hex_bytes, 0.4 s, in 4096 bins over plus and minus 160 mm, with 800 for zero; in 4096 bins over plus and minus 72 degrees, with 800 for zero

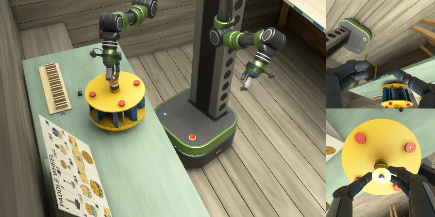R -218 988 1156, 0 100 0, 14 0 99, 32, tips 0 -25 145, 12 24 146, -12 25 147. L 335 1028 1149, -33 94 11, -34 0 -94, 45, tips 0 32 129, 12 -30 130, -12 -31 131. Base. Camera 1230, 0 71 70, 100 1 0

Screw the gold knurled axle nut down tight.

7FA80C7F27F47F954EBF980074483480086881A800899828800800800800800800A37800800800800800800800800800800800800
